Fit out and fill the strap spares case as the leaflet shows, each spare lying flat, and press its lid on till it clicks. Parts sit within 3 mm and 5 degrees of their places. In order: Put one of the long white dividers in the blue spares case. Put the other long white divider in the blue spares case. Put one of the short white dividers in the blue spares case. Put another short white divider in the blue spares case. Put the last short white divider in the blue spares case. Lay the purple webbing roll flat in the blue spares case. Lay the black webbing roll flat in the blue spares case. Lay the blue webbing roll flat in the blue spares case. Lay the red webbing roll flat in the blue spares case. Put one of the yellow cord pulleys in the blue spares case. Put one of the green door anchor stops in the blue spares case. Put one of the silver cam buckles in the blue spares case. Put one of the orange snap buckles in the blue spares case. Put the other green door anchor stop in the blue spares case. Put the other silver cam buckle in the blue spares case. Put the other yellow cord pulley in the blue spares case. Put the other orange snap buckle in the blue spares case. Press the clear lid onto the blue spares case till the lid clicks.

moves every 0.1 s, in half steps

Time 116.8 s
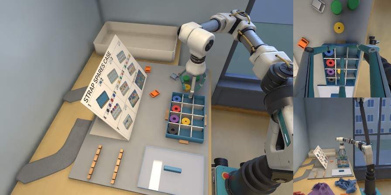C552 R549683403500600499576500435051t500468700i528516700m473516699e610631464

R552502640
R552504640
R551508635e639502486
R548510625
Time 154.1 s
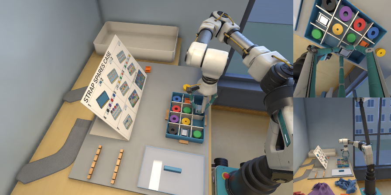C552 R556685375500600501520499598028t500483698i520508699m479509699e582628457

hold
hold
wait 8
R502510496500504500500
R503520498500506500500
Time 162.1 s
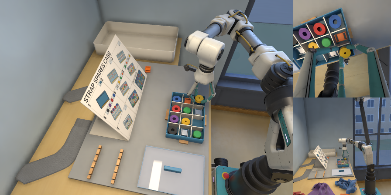C552 R556687391500600500587500549034t500480698i523510699m476510699e603630463

R502514496t500497500i495500499m505500499
Rt500492501i501503500m500504500
Rt500489502i504506501m496506501
Ri505505501m496505501
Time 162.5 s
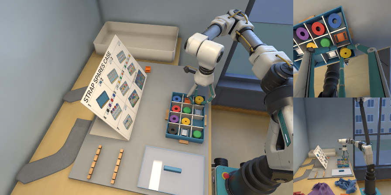C552 R556689390500600500587500549044t500472699i525513699m475514699e603630463

Ri504504500m496503500
Rt500499500i502501500m499501500
hold
R500496500t500497500i502501500m498501500
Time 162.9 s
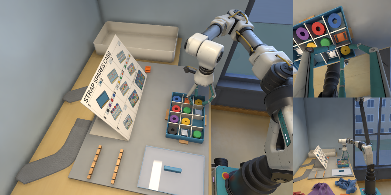C552 R556689390500600500587500549052t500468700i529516700m472516700e604630463

R496482508500502500500t500495500i504502500m496502500
R491470521500506500500
R474470550500510500500
R460478579500516500500
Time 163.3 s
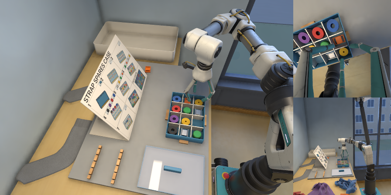C552 R554685395500600500589500546061t500463700i532518699m468518699e606630464

R449486604500520500500
R443492618500524500500
R441492622500524500500
R440492623500524500500
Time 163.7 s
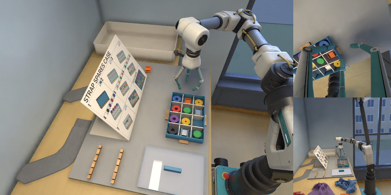C552 R544684413501600499594500535061t500463700i532518699m468518699e614631465

R440492623503524500500
R440492623503524500500
R439492621503524500500
R436492621501526502500
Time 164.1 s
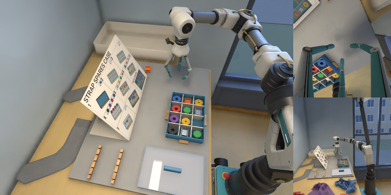C552 R535683433501600499598499522061t500463700i532518699m468518699e615631465

R426494613501526502500e469494497
R415496606503528500500
R401500589503526500500
R390502573503522500500
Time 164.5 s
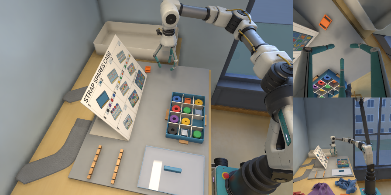C552 R521683450501600499600499507061t500463700i532518699m468518699e608630464

R379506553503520500500
R374508540504520502500
R374510530504520502500e385492466
R386512522502518503500
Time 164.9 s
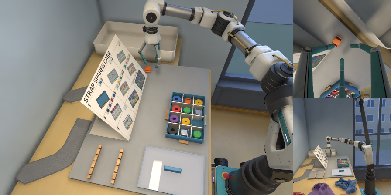C552 R501685457501600499600499496061t500463700i532518699m468518699e590630460

R414520514502514503500
R447528508
R475526503
hold
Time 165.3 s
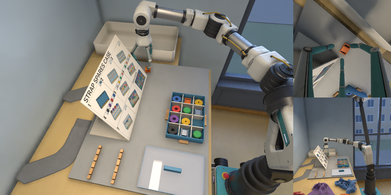C552 R492689459500600500600500492061t500463700i532518699m468518699e581630456

hold
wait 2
R502496496500500500500
R502500496
R502514496
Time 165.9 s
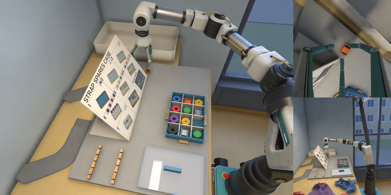C552 R491690459500600500600500492061t500463700i532518699m468518699e580630456

R502530496
R502540496
R502540496t500503500i498499500m502499500
R502530496t500509500i493496500m507496500
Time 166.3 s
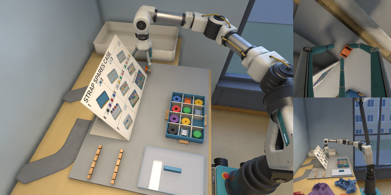C552 R491695459500600500600500492060t500464700i532518699m469518699e581632457

R502518496t500502500i498499500m502499500
Rt500506498i492495498m508495498
Rt500506498i490495498m509495498
Rm510495498
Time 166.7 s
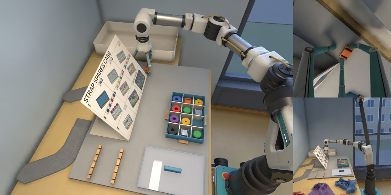C552 R492698459500600500600500492048t500473698i529515699m472515699e581633457

hold
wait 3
R502496499
R502480499
R502462499
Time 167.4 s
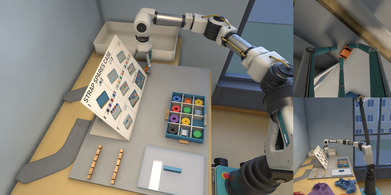C552 R491697459500600500600500492045t500475698i529513699m472513699e581633457

R500444497
R502436496
R504434495
R510436493
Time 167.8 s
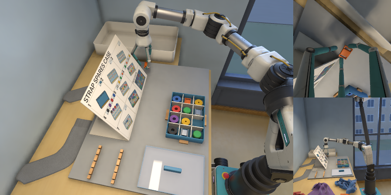C552 R492688459500600500600500492045t500475698i529513699m472513699e580630456

R528448485
R551460472
R584472456502502499500
R608478441
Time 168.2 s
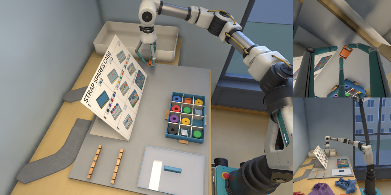C552 R500682454500600500600500491045t500475698i529513699m472513699e586628458

R623482428500504500500
R626486419
R620490406499504498500
R611492393499504498500e571502514
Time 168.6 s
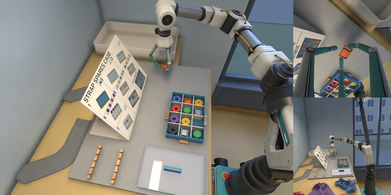C552 R519680442499600501599501489045t500475698i529513699m472513699e601630463

R593496378499506498500e547500508
R581498368499506498500e521496502
R566500361498506497500
R555502356498506497500
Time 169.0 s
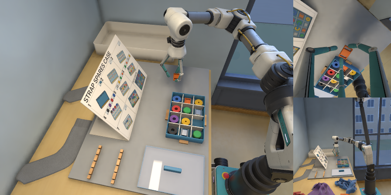C552 R531680422499600501599501486045t500475698i529513699m472513699e606629464

R549502353
R548502352499504498500
R547502352497504500500
R547504355497506500500e426490478
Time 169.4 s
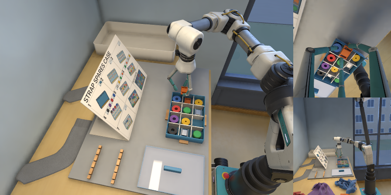C552 R538681398500600501599500484045t500475698i529513699m472513699e597629462

R547504355
R546504353499506498500
R545504356
R544504364500504500500
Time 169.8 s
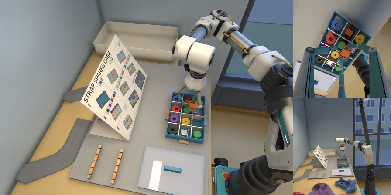C552 R545682376500600501598500481045t500475698i529513699m472513699e581626456

R535512393500504500500
R526518423e441494465
R516516457e473500482
hold
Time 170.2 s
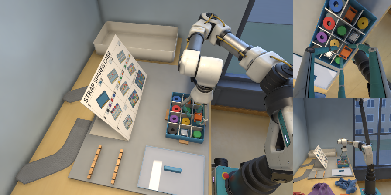C552 R549684364500600501598500480045t500475698i529513699m472513699e567625449

R504502492
hold
hold
hold
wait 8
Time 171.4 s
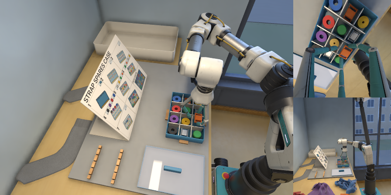C552 R549685364500600500598500479045t500475698i529513699m472513699e567625448

R502508496
R501518494498500501500
R501524494
R500522497
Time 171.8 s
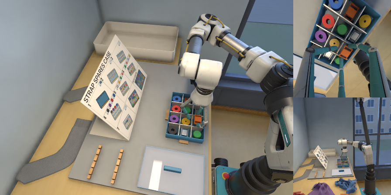C552 R549687363500600500598500479045t500475698i529513699m472513699e567626449

R502516499t500497500i494500499m506500499
Rt500492501i499503500m500504500
Rt500489502i503505501m496506501
Rt500491501i503505500m496505500
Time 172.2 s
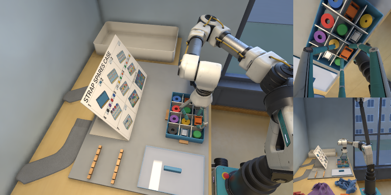C552 R549689363500600500598500480056t500465699i530516699m469517700e567627449

Ri504504500m496503500
Ri503504500m498501500
Ri502502500
R502496496m501500500
R502486496
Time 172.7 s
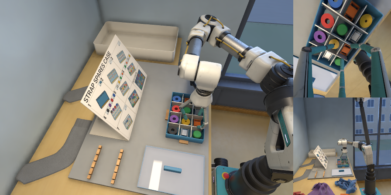C552 R549689363500600500598500479063t500463699i533520699m467519699e567627449

R502476496
R500468497i499499500
R502470499
R502476499
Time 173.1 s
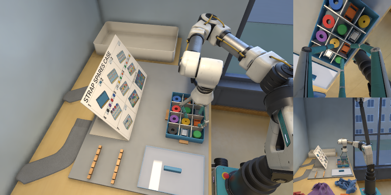C552 R549685363500600500598500480062t500463699i533519699m468519699e567626449

hold
hold
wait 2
Rt500501501
Rt500511504i494497504m505496504
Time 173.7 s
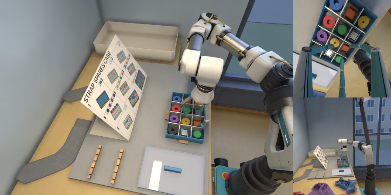C552 R549684363500600500598500480062t500463699i532519699m468519699e567625449

Rt500546504i483493510m514491509
Rt500578494i474490512m522486511
Rt500594473i473491508m529482507
Ri478492502m518489503
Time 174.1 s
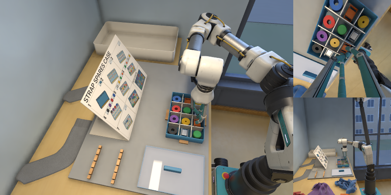C552 R549684363500600500598500479035t500545695i509511713m488506712e567625449

Ri488495500
Rt500509493i498499500m503499500
Rt500494504i489492494m507498496
Rt500470517i501496481m502501480
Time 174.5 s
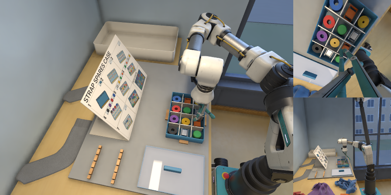C552 R549684363500600500598500479044t500574677i499508712m498497711e567625449

Rt500442522i508497455m494507455
Rt500440516i516502443m485514445
Rt500459506i515503456m483514459
Rt500468509i506505476m491510478
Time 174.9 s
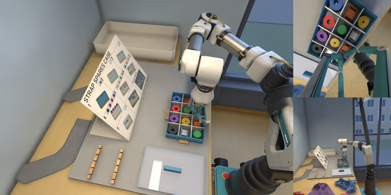C552 R549684363500600500598500480010t500510698i510506654m489505653e567625449

Rt500490501i504502492m497503493
hold
R499498498
R485496513
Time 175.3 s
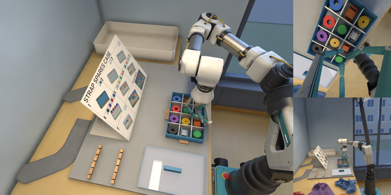C552 R549684363500600500598500480009t500500699i514508646m486507646e567625449

R469494532
R447496557
R431498575502500499500
R422506584
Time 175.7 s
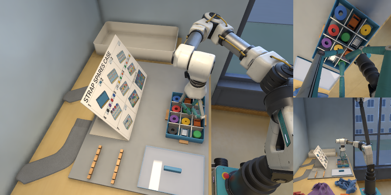C552 R542683371500600499598500480009t500500699i514508646m486508646e573627452

R424516580e548512527
R444530559e537514521
R466540536
R484538516
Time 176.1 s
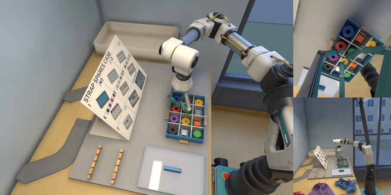C552 R532687381501600500598499480009t500500699i514508646m486508646e578629455

R495530503
R500520500
R500514497
R500510497
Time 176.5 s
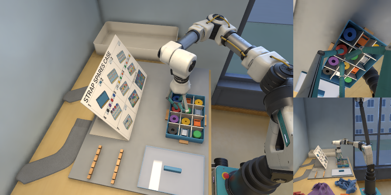C552 R531692382500600500598500480009t500500699i514508646m486508646e579631455

R502510496
R503506498
hold
R500500500
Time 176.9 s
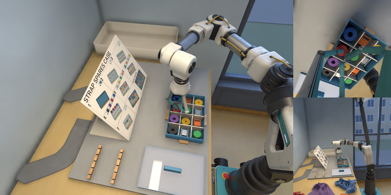C552 R531693382500600500598500480009t500500699i514508646m486508646e579631456

R497498502
hold
hold
hold
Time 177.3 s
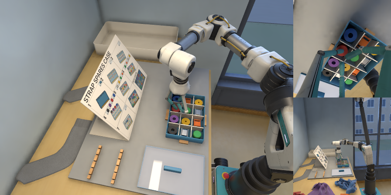C552 R530694383500600500598500480009t500500699i514508646m486508646e579631456

R502496499
R502490499
R502482499
R500476497
R500470497
